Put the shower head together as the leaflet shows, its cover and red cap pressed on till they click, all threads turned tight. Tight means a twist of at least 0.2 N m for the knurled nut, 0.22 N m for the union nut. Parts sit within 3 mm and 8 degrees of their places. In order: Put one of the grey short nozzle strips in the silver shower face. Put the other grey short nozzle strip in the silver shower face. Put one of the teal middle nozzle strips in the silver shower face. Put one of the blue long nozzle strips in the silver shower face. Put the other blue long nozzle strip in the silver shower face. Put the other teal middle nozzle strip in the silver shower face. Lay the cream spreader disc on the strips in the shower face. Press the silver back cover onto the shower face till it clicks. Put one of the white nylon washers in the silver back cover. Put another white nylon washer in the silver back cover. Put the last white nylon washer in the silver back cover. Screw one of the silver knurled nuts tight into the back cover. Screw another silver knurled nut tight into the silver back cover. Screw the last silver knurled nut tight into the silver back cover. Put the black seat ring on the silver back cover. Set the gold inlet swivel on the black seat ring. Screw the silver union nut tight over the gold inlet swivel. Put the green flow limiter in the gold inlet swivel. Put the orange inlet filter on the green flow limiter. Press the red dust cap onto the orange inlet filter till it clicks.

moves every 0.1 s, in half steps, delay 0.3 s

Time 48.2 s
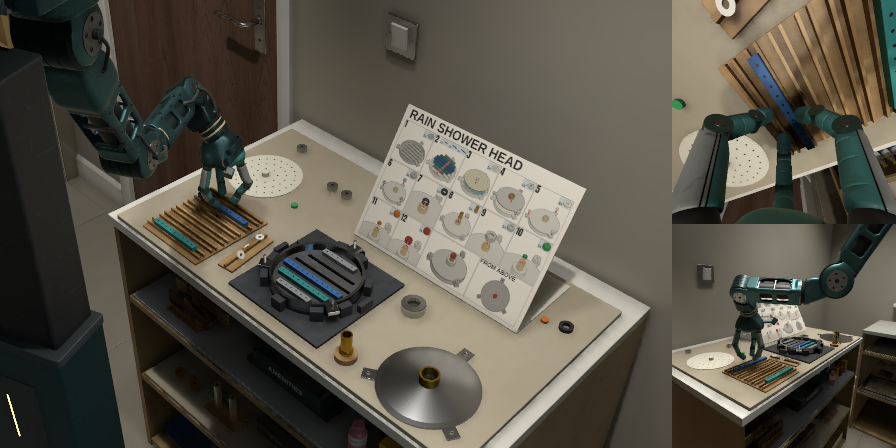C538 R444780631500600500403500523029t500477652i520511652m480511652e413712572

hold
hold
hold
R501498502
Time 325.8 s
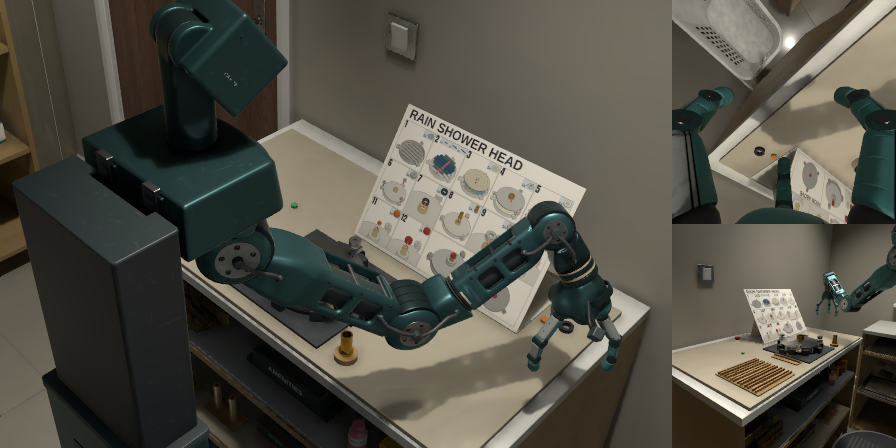C538 R603762511499600500409500541118t500432652i558533652m442533652e533737503

R527502550502476499500t500508500i490494500m511494500
R526502551502476499500t500508500i490494497m511494496
R526504551499476498500t500508500i490494493m510494492
R526502548499478498500t500509500i490494489m510494487
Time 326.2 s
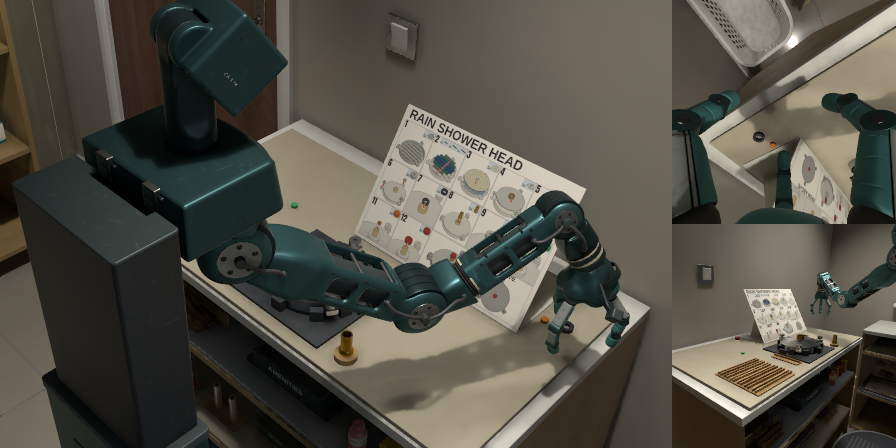C538 R610763523499600500403499522090t500441652i544526653m456525652e536731507

R525502546502478499500t500510500i489494487m510494488
R522502543502480499500t500512494i491495491m504498494
R519502536502484499500t500512489i497498495m503498496
R516500528502486499500t500512486i498499498m502499498
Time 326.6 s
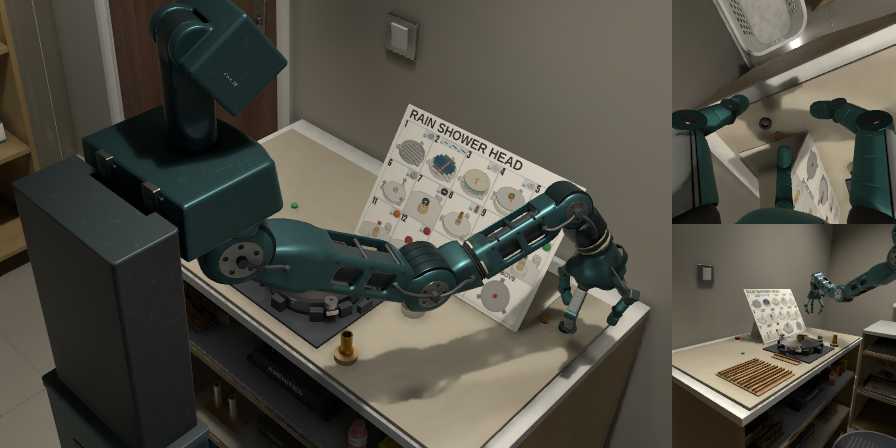C538 R615763533499600499400499507065t500450652i532519644m469518642e539723511

R511500522500490500500t500510490i499499499m499501500
R507500512500494500500t500510497i489494495m509495495
Rt500496504i499500500m501499500
Rt500499499
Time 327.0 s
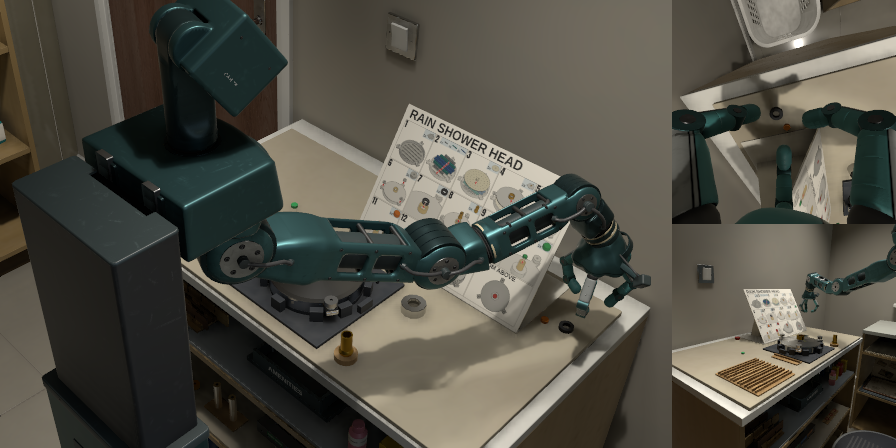C538 R619764540499600500400499495047t500466640i526515637m473515637e542714514

R500500500t500500497
R500502500t500508494i491495495m510494495
R500510500t500500499i500500499m501500500e500514500
R500526500t500500499i502501501m498501501e500530500
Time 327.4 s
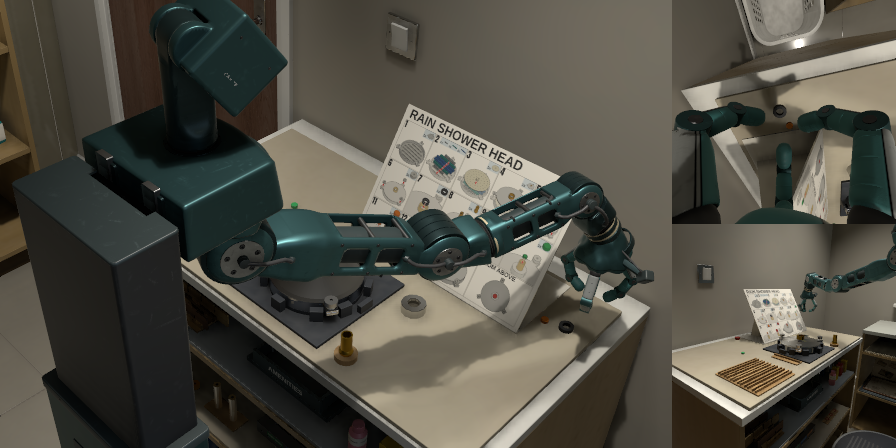C538 R620764541499600500400499493042t500468639i524514636m475514636e542714514

R500538500t500498501e500540500
R500540500e500540500
R500532500e500534500
R500516500
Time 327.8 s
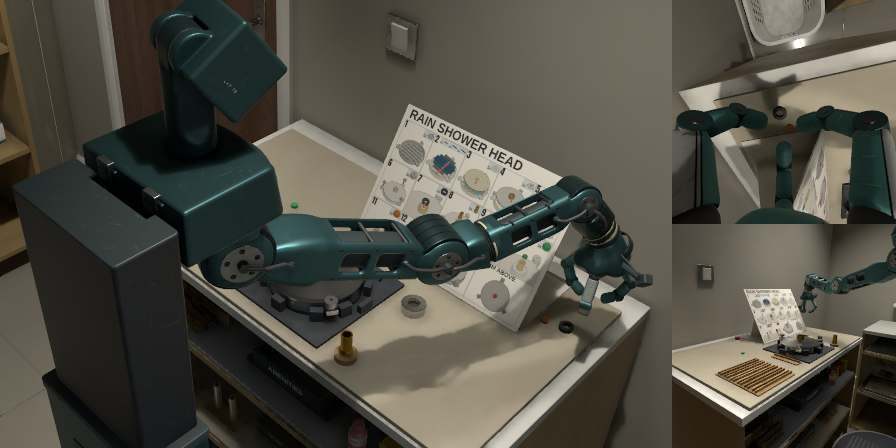C538 R620769541499600500400499493040t500471636i524514636m476514636e542719514

hold
hold
hold
hold
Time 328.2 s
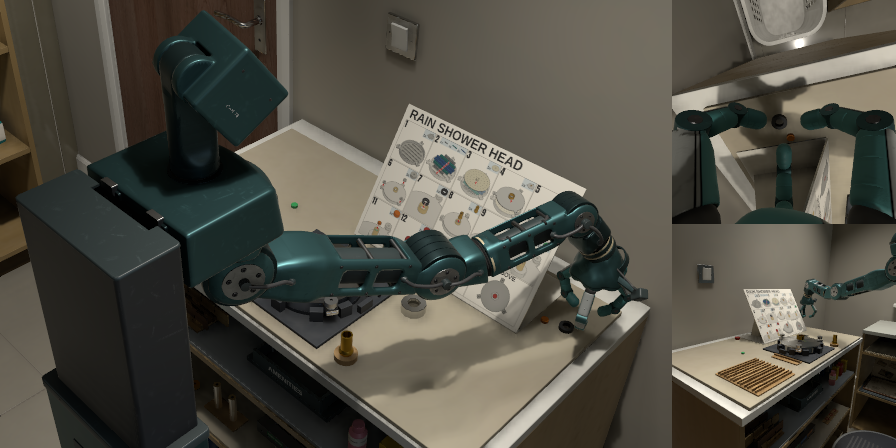C538 R620774541500600500400499493041t500471637i525514636m475514637e542723514

R494506512
R486514525
R479524536
R477532540
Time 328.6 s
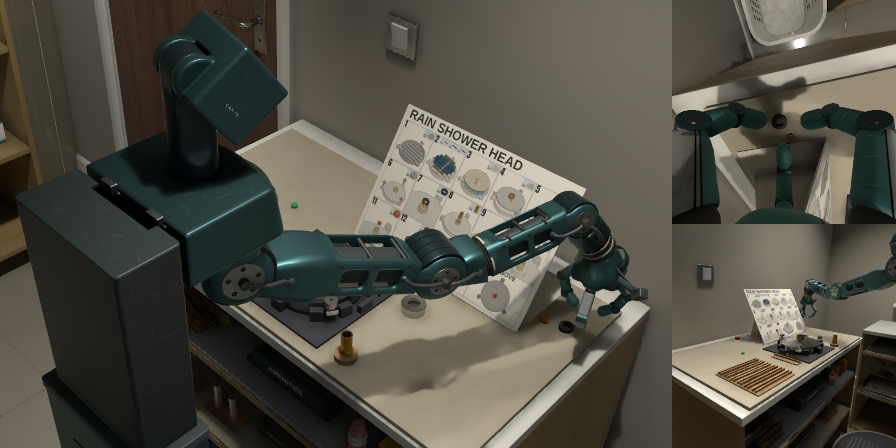C538 R619775543499600500400499493041t500471637i525514636m475514637e542724514

R484532529502500499500
R494526512
R498516504
hold
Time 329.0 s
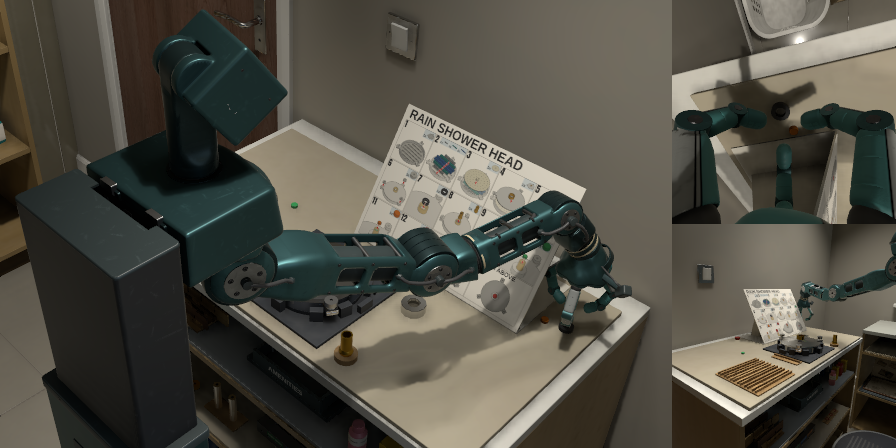C538 R615780549500600500400500493041t500471637i525514636m475514637e539727518

hold
hold
R502512499
R504524499
R506532501
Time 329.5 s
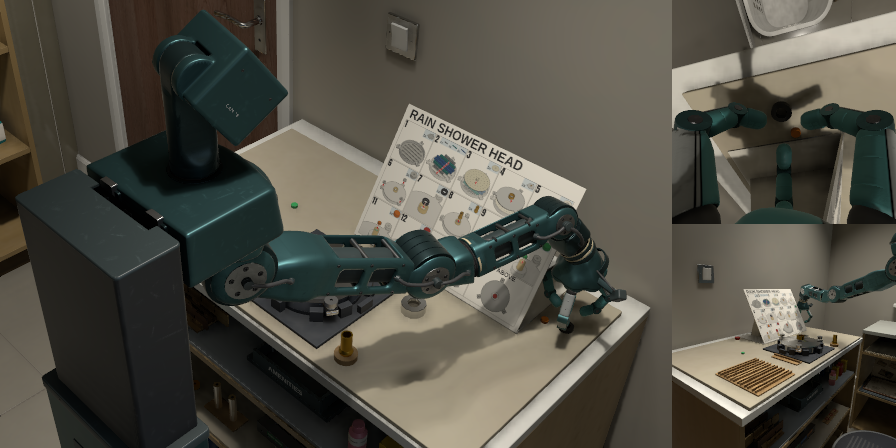C538 R615782550500600500400500493041t500471637i525514636m475514637e539727518

R504534502500502500500
R503526500
R500516500
R500508500
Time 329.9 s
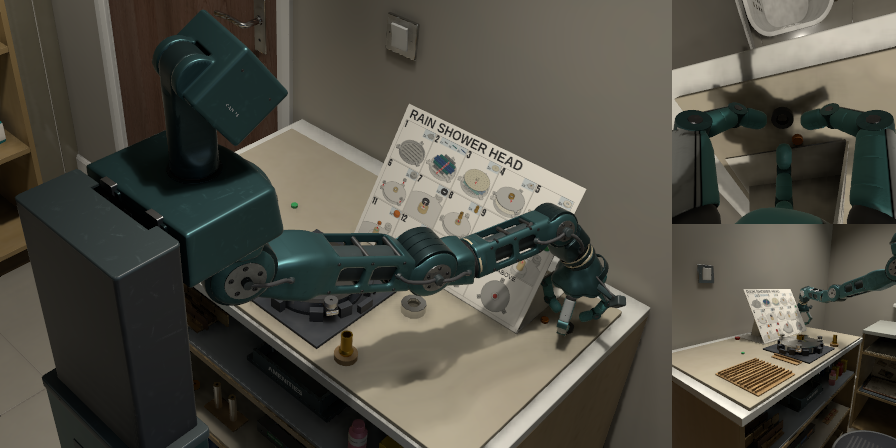C538 R616788550500600500400500493041t500471637i525514636m475514637e540724519

hold
hold
Rt500505500i498499500m503499500
Rt500507500i496498500m504497500
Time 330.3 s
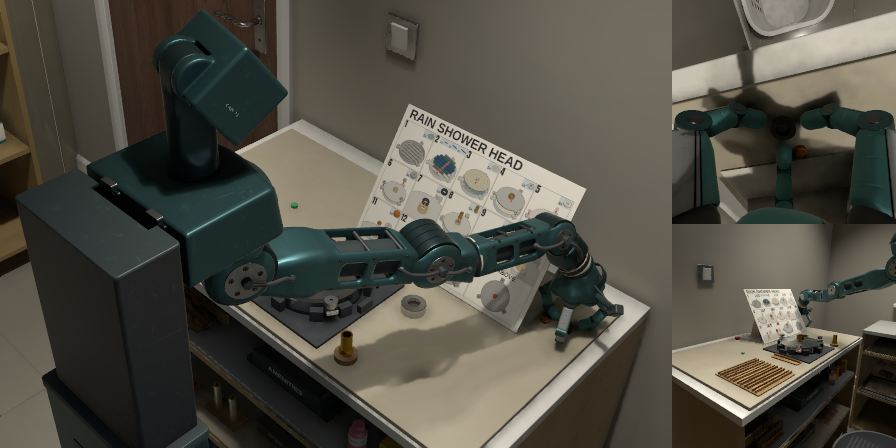C538 R616791550500600500400500494041t500471637i525514636m475514637e540721519

hold
Rt500504500i496498500m505497500
Rt500503500i496498500m505497500
Ri496498500
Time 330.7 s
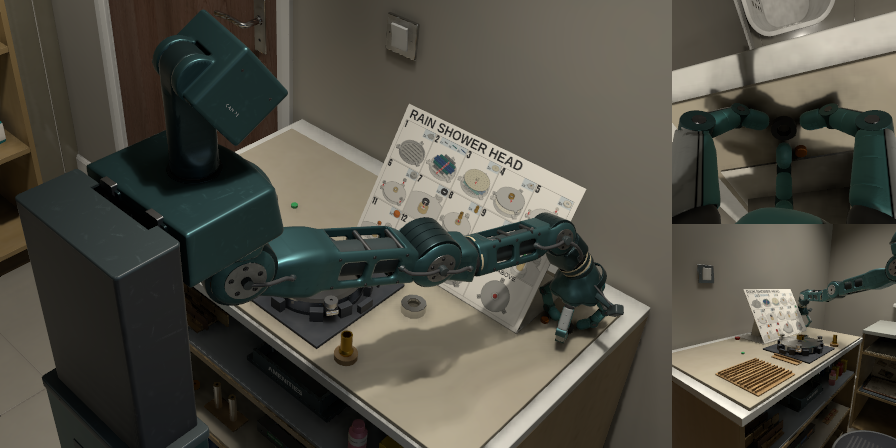C538 R616791550500600500400500494034t500476637i523513636m478513637e540722519

Rt500503500i496497500m505497500
Rt500504500i496497500m505497500
Rt500500499i499500499m501499499
Rt500501498i497498498m503498497
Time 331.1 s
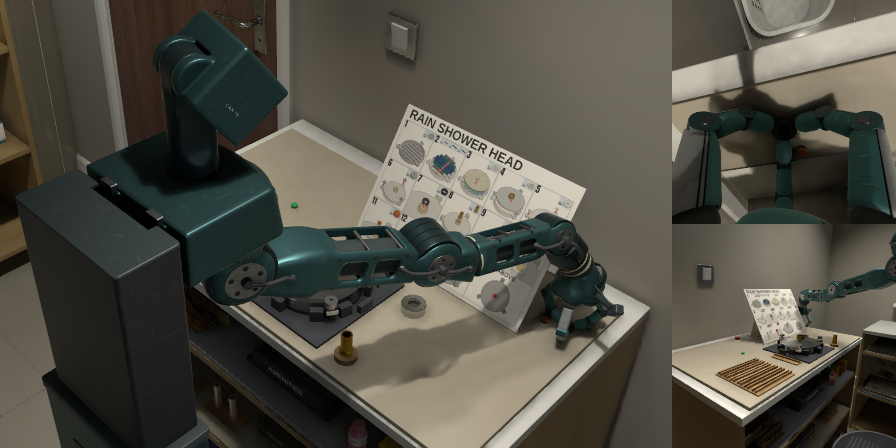C538 R616791550500600500400500494025t500479637i518511637m482510637e540722519

Rt500502497i496497496m504497496
Rt500503498i495497497m505497497
hold
Rt500504499
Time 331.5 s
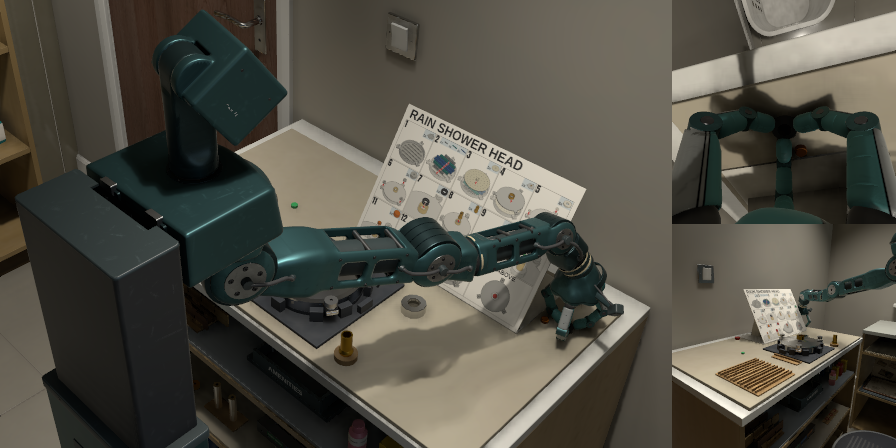C538 R616791550500600500400500494022t500480636i517510636m484509636e540721519

Rm506497497
R500500500
R504492492
R508482484
R516470471
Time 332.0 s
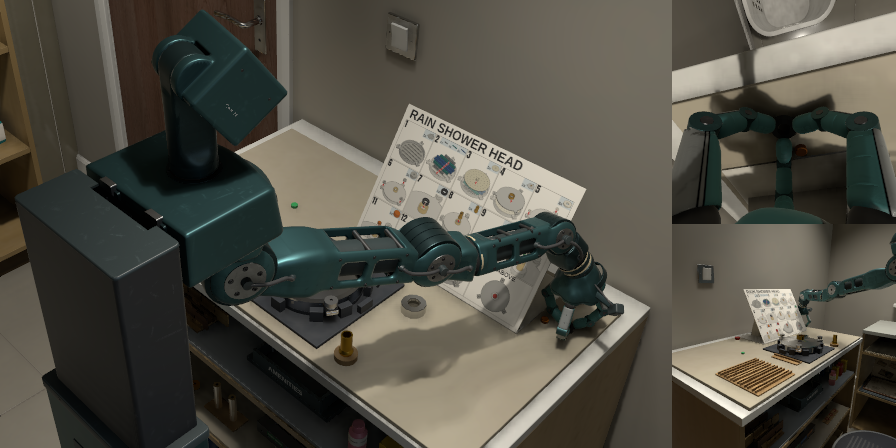C538 R616790550500600500400500494022t500480636i517510636m484509636e540721519

R520466463
R518470467
R510478477
R506488488
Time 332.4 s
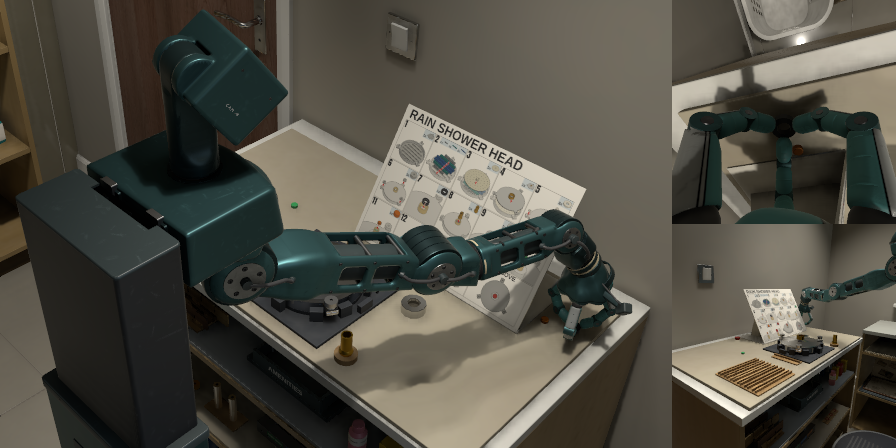C538 R619785544500600500400500494022t500480637i517510636m484509637e541724515

hold
hold
hold
R500498500
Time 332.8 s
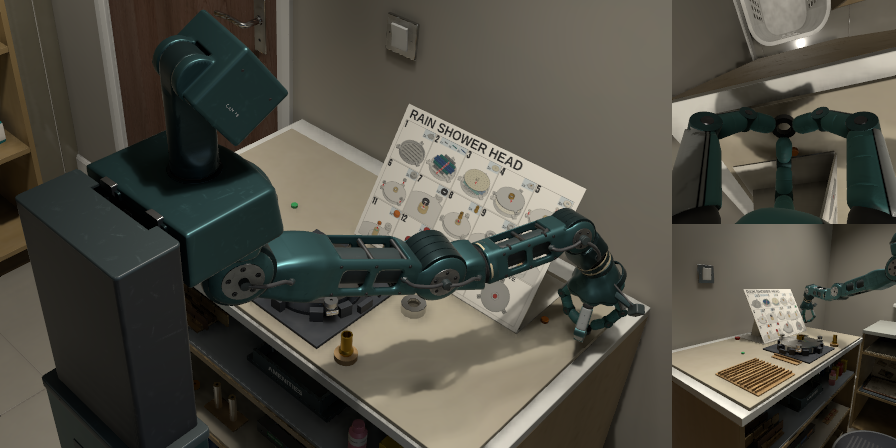C538 R621782541500600500400500494022t500480637i517510636m484509637e542723514

R500488500e500486500
R500476500e500472500
R500464500e498462501
R498454501e498460501
R498446501e498460501
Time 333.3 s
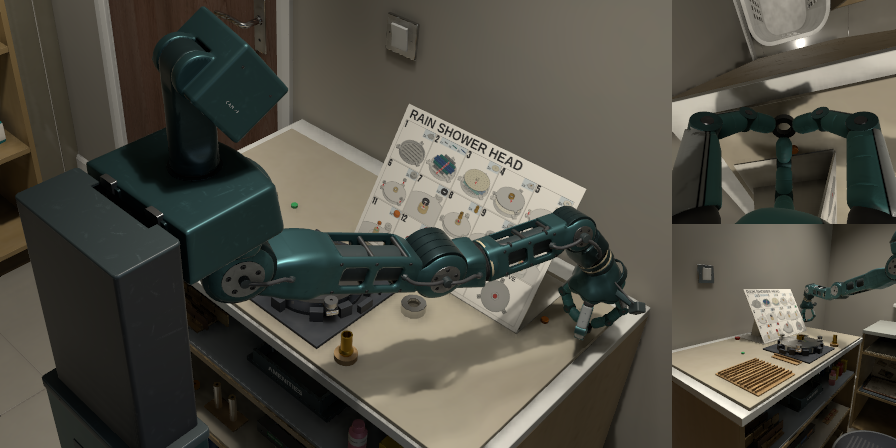C538 R621779541500600500400500494022t500481637i517510636m484509637e542720514

R500452500e500460500
R500460500e500460500
R500464500e500462500
R500462500e500462500
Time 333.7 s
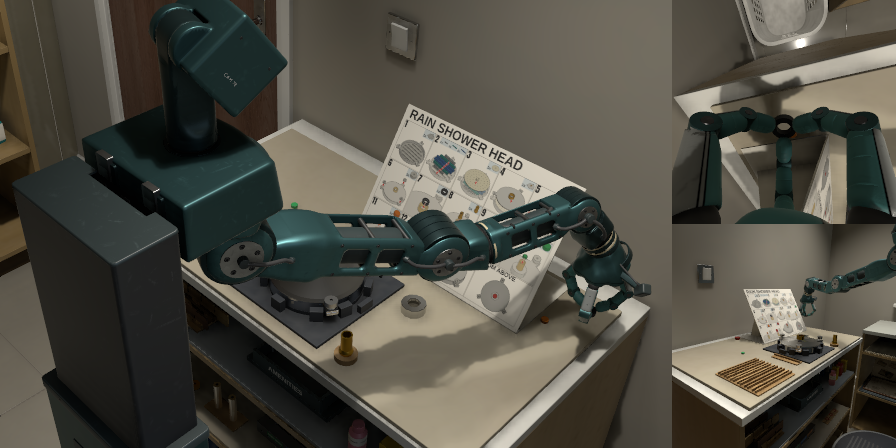C538 R621768541500600500400500494022t500481637i517510636m484509637e542711514

R500462500e500462500
R500462500e500462500
R500464500e500464500
R500466500e500466500
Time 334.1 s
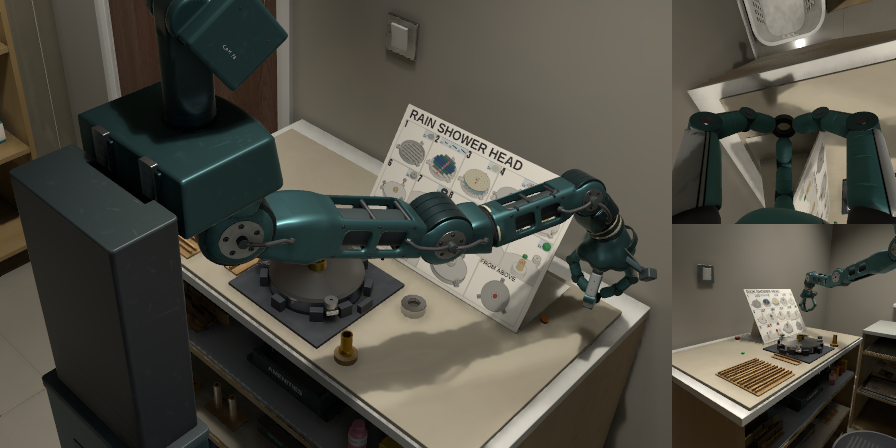C538 R621760541500600500400500494022t500481637i517510636m484509637e542703514

R499470498e498468501
R499466498e498464501
R500460500e500460500
R500458500e500460500
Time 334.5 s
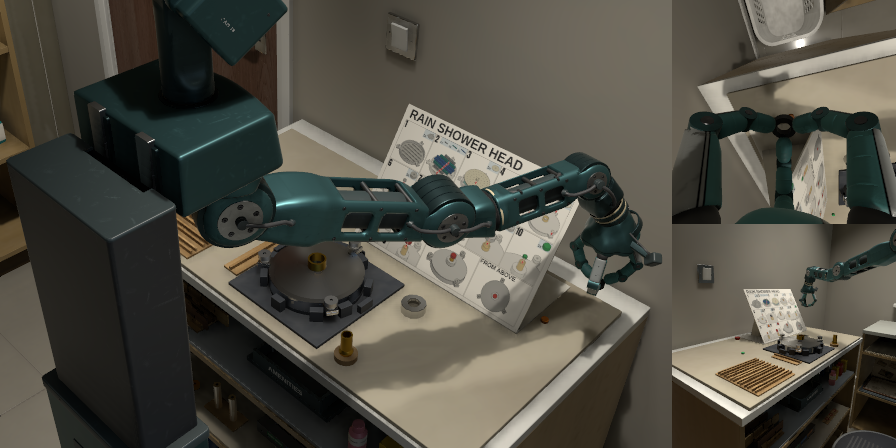C538 R621753541500600500400500494022t500481637i517510636m484509637e542695514

R498464501e498460501
R498474501e498458501
R500484500
hold
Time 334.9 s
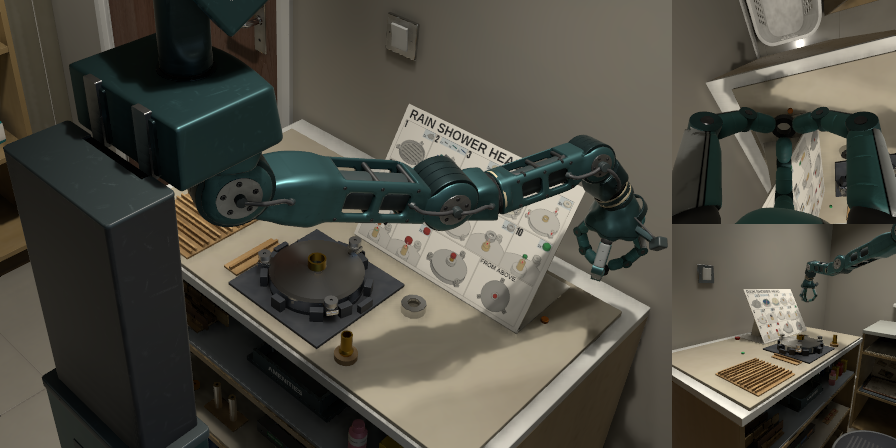C538 R621744541500600500400500494022t500480637i517510636m484509637e542686514

R500500500
hold
hold
hold
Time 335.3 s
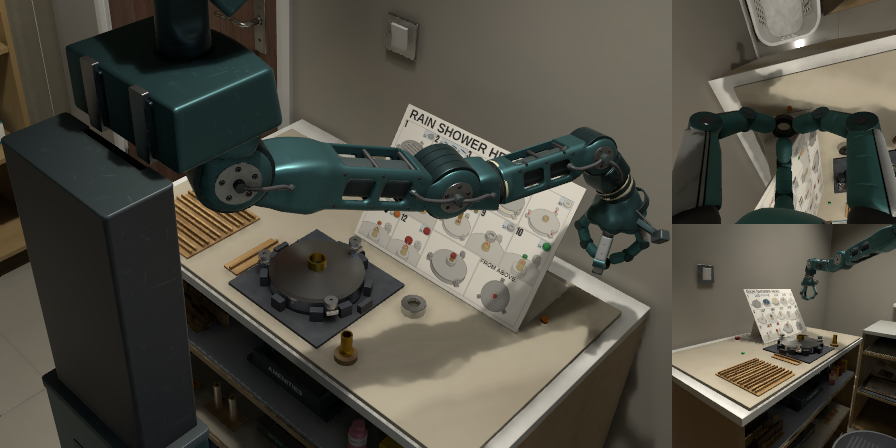C538 R621742541500600500400500494022t500481637i517510636m484509637e542683514

R482502506
R461506512
R435514516
R416516521
R402518526t500503497i496496497m505496496
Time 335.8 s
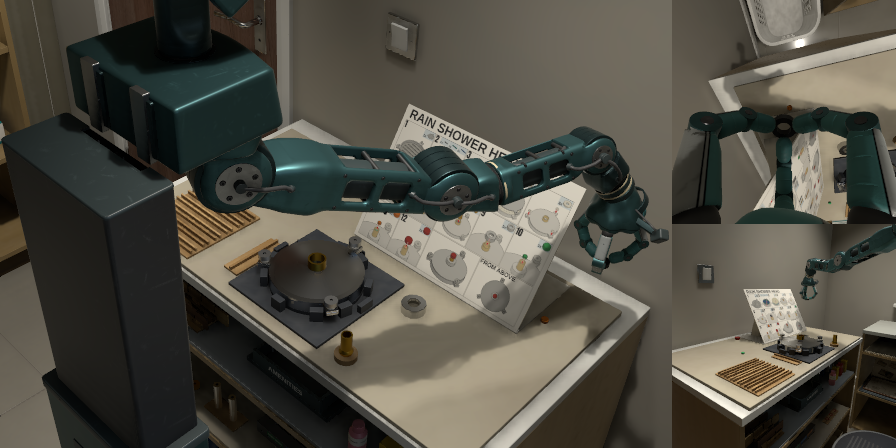C538 R618743542500600500400500494022t500481637i517510636m484509637e539691514

R399518525i496496497m505496496
R398520527498500501500i496496497m505496496
R399520528i496496498
R399520528i496496497m505496496
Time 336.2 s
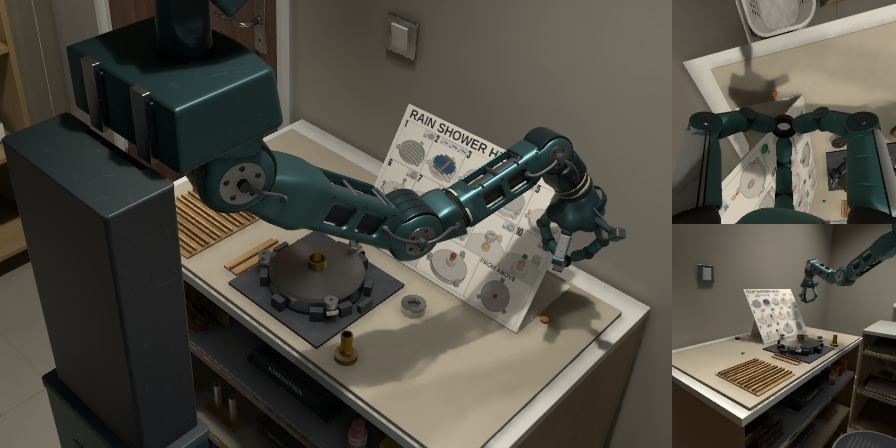C538 R599746547501600500400501494022t500480636i517510636m484509636e524711515

R400520527i496496497m505496496
R400520527i496496497m505496496
R399520528t500503498i496496497m505496496
R398520527i496496497m505496496
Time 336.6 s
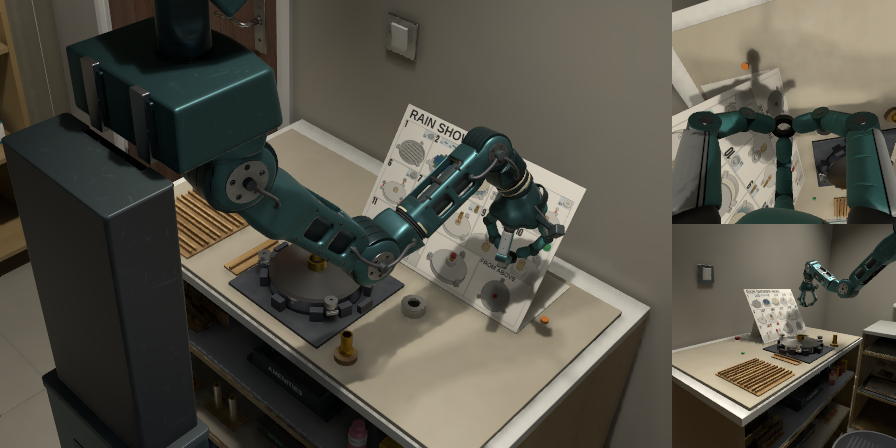C538 R577751553501600500400501494022t500480636i517510636m484509636e510723516

R400518527i496496497m505496496
R400518527i496496497m505496496
R400520527i496496497m505496496
R399520525i496496497m505496496
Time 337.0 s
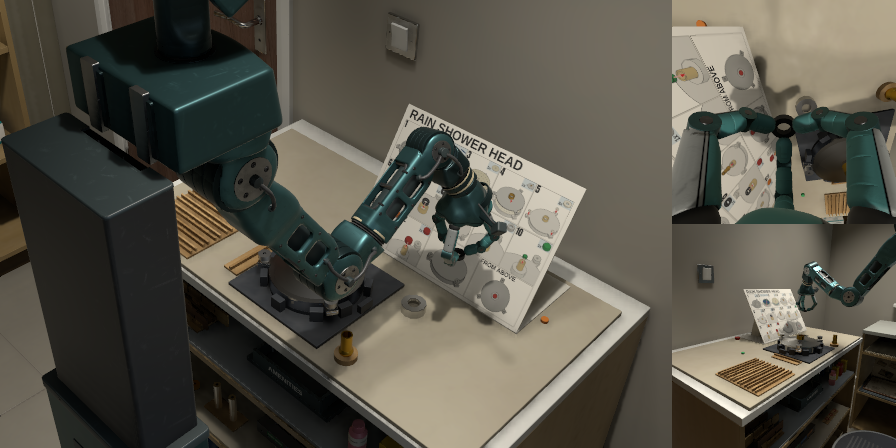C538 R555755559501600500400501494022t500480636i517510636m484509636e496730515

R400520527i496496497m505496496
R399520528i496496497m505496496
R400520527i496496497m505496496
R400520527i496496497m505496496
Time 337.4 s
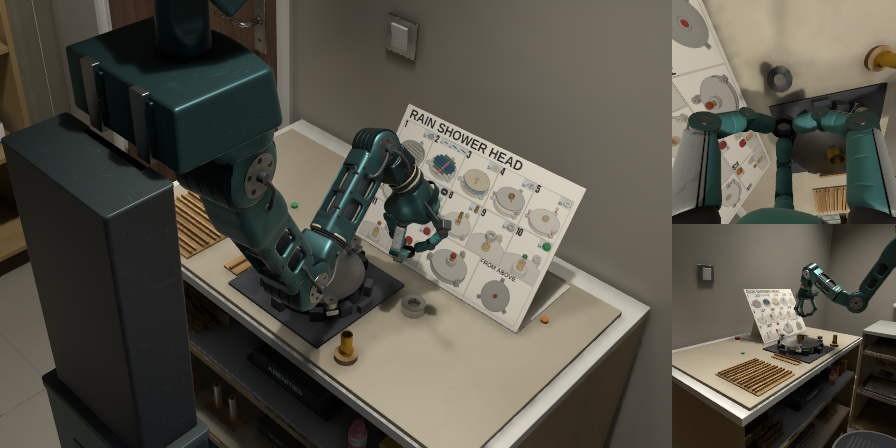C538 R530760566501600500400501494022t500480636i517510636m484509636e484734514

R402520526i496496497m505496496
R408522524i496496497m505496496
R421526521i496496497m505496496
R450530513t500503499i495496497m505496497
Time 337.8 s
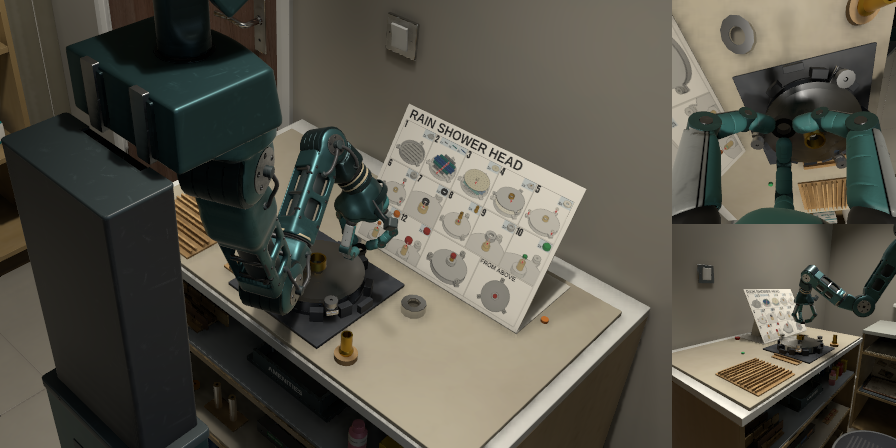C538 R510764571501600500400501494022t500480636i517510636m484509636e475736513

R479532506i495495497m505496497
R496520501i495495497m505496497
R500506500i496495497m505496496
Ri496495497m505496496
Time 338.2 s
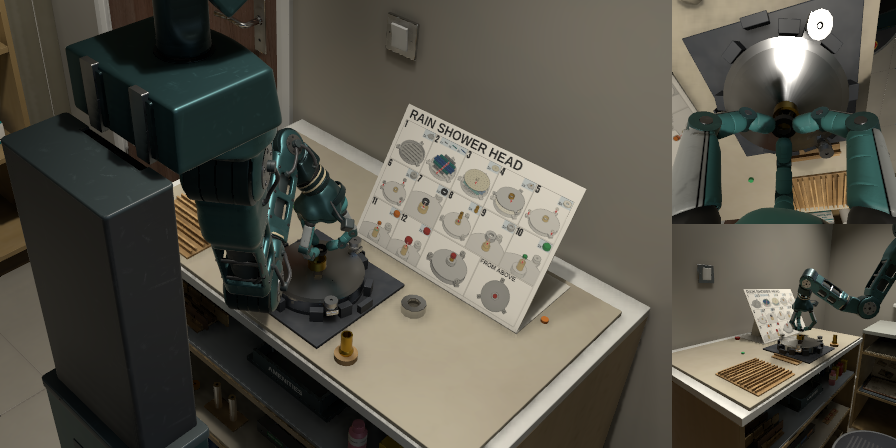C538 R496770575501600500400501494022t500480636i517510636m484509636e471736513

Ri495495496m505496496
Ri495495497m505496497
R501500502500500497500i495495497m505496497
R501502502i495495496m505496496
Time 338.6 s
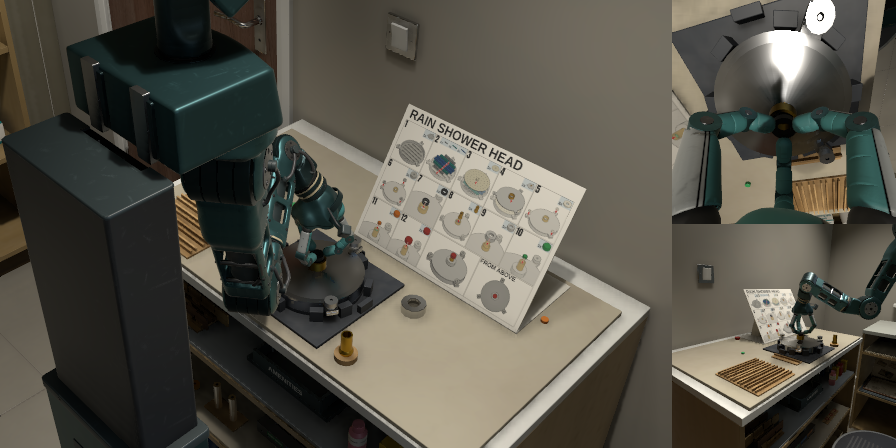C538 R496771575500600500400500494022t500480637i517510636m484509636e471736513

R498504501499500498500i495495496m505496496
R498504501i495495496m505496496
R500508500i495495496m505496496
R500510500i495495496m505496496
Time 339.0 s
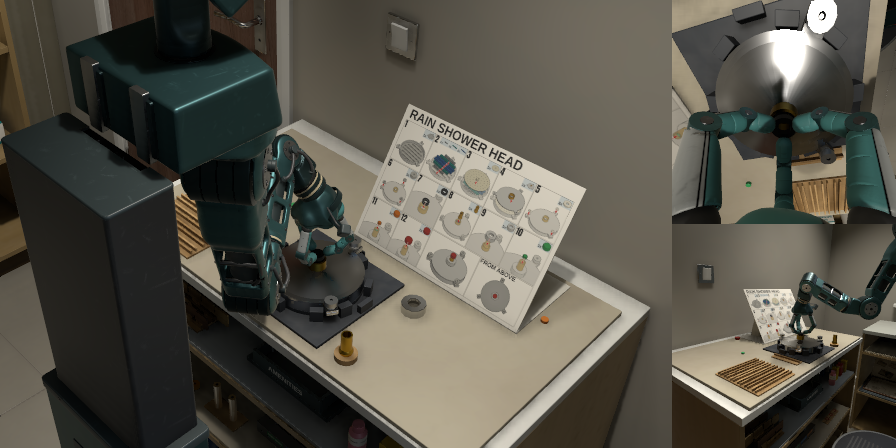C538 R496772575502600499400502494022t500480637i517510637m484509636e471736513

Ri495495496m505496497
Ri495495496m504496498
R500502500i495495496m504496498
Rt500504497i495495496m504496498
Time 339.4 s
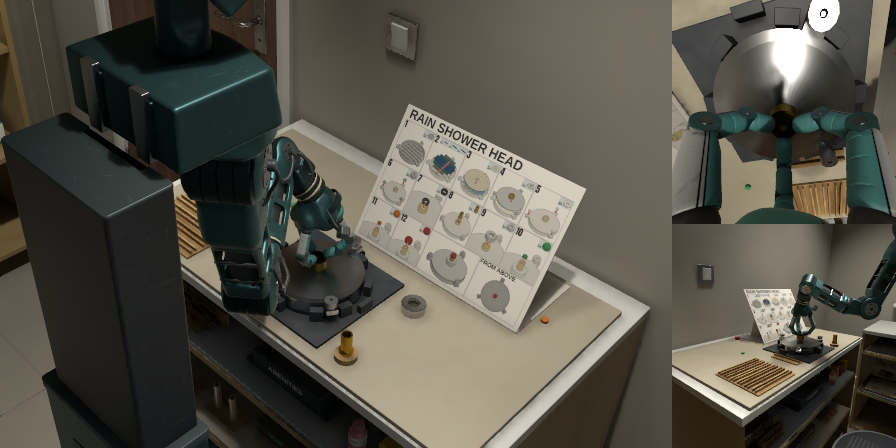C538 R496773575502600499400502494022t500480637i517510637m485509635e470736512

Rt500503498i496496497m503497498
Rt500501499i499499499m501499499
Rt500499500i501500500m499500500
Rt500498500i501501500m499501500
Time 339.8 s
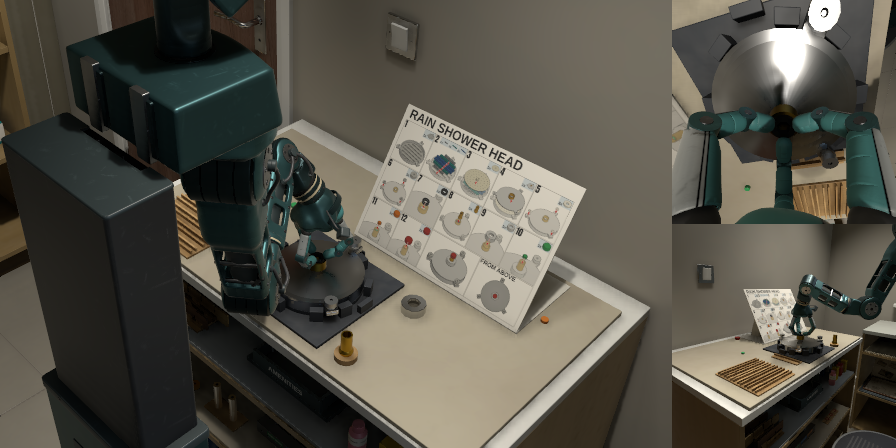C538 R496774575502600499400502494022t500480637i517510637m485509636e470736512

Rt500497500i502501500m498501500
Rt500496500i504502500m495503500
hold
Rm496502500
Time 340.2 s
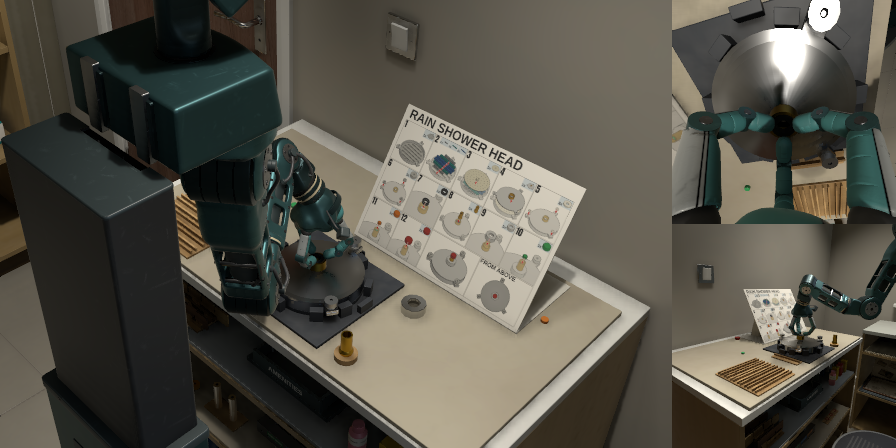C538 R496773575502600499400502494024t500478637i518510637m484509636e470736512

hold
hold
hold
hold
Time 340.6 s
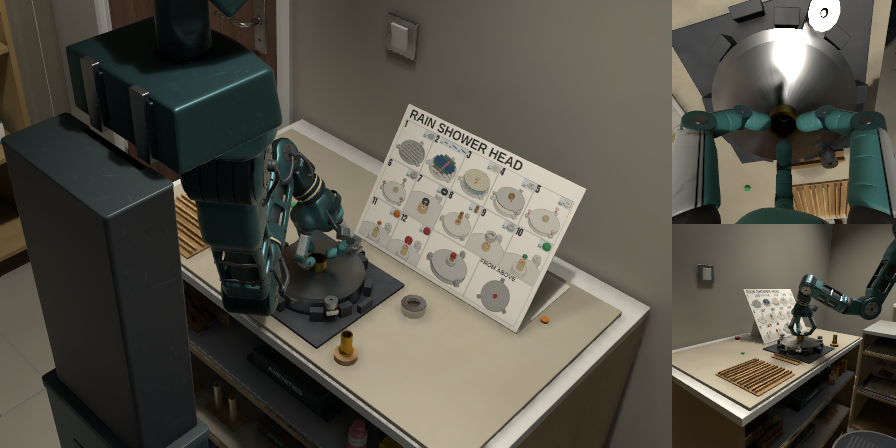C538 R496773575502600499400502494032t500475637i521512637m479512636e470736512

R502488499
R504478492
R510482470500502500500
R516492445500504500500
R524494425500506500500
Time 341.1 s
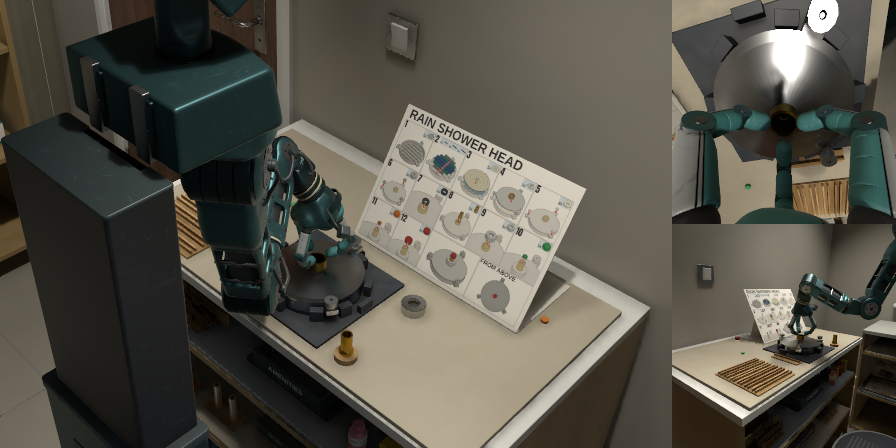C538 R496771575502600499400502494032t500475637i521512637m479512636e471736512

R527494415500506500500
R527494415500506500500
R523494423498506501500
R518496444498504501500
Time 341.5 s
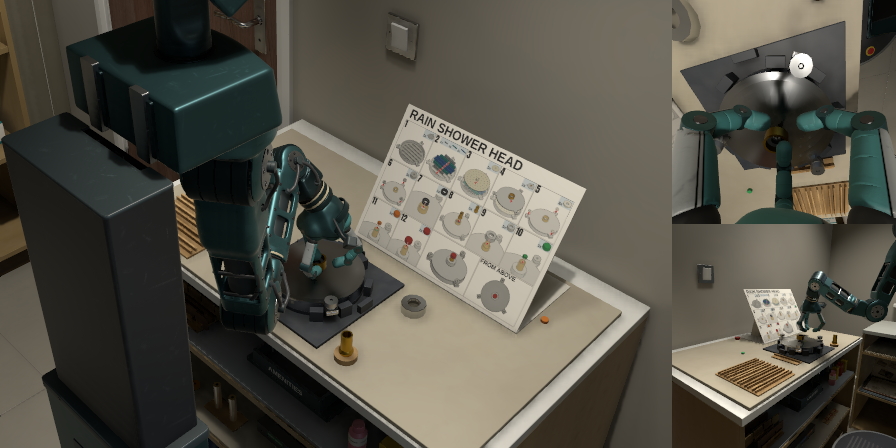C538 R501769560501600500400501497032t500475637i521512637m479512636e471740501

R511498464500504500500
R505500484
R502500496
hold
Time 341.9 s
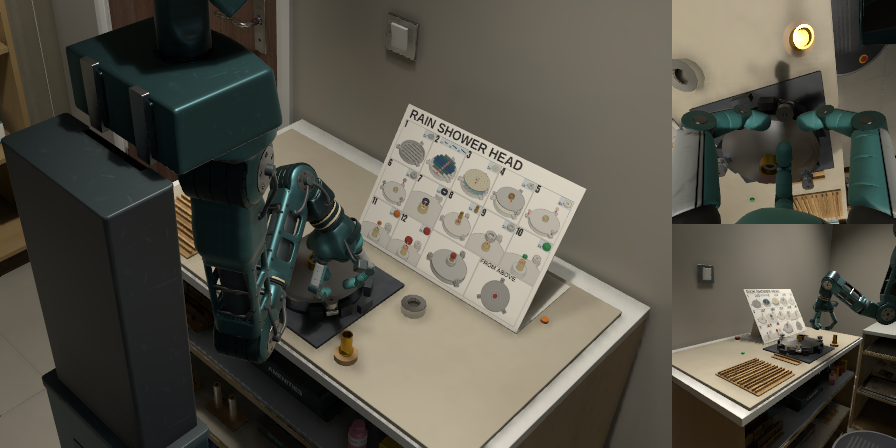C538 R504768547501600500400501501032t500475637i521512637m479512636e470742491

hold
Rt500498502i502501502m498501503
Rt500485511i513508511m487507512
Rt500466517i532518518m468518518
Rt500449513i543525514m458524513
Ri538522504m462522504
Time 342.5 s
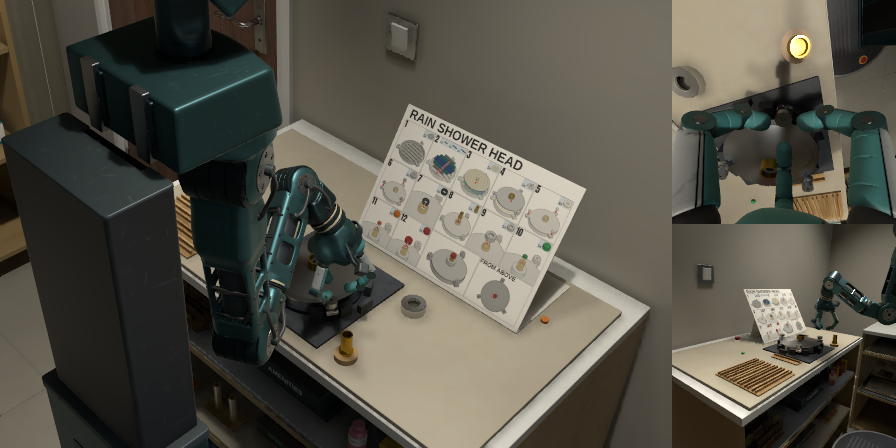C538 R505768546501600500400501501035t500474638i522513638m478513638e470742491

Rt500473498i524514498m476514498
Rt500489498
hold
hold
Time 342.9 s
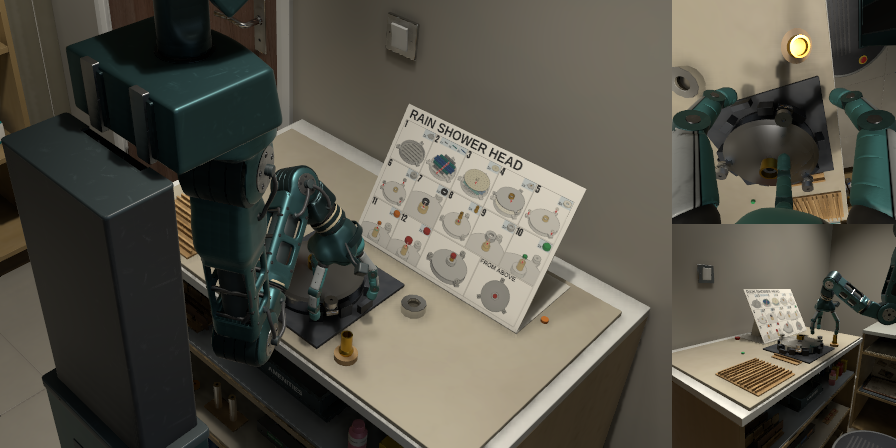C538 R505768546501600500400501501136t500423654i566538654m434538654e470742491

hold
R502500493t500510500i495497500m505497500
R503500488t500513500i490494500m510494500
R504500485i490494500m511494500
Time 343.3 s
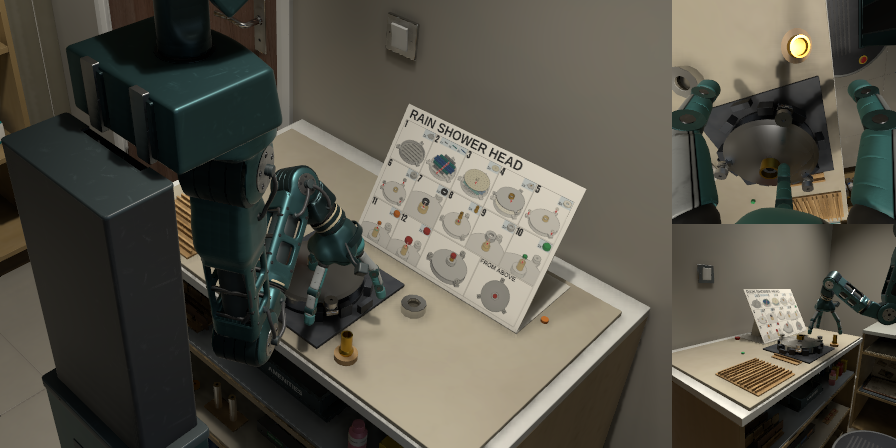C538 R505768546501600500400501501148t500415653i573542652m427542652e470742491

R505498484500502500500t500508500i490494500m510494500
R507498480t500505500i490494500m510494500
R509498476498502501500t500505500i490494500m510494500
R508498471t500505500i490494500m510494500
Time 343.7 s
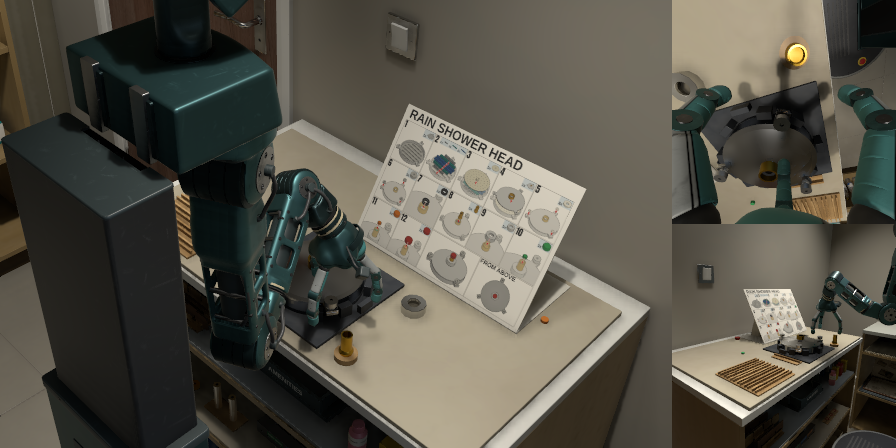C538 R505768543501600500400501502125t500429653i562536653m439535653e469742488

R509498468500502500500t500506500i490494500m510494500
R509500468500502500500t500507500i490494500m510494500
R510502470500502500500t500508500i490494500m510494500
R510502473500502500500t500509500i490494500m510494500
